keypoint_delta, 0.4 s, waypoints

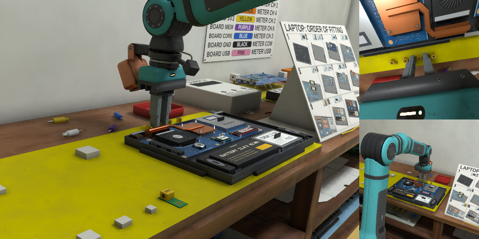R -20 255 897, 0 100 0, -59 0 -81, 20. Camera 1086, 3 27 96, 100 -10 0

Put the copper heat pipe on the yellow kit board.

R500494500502500504496500495
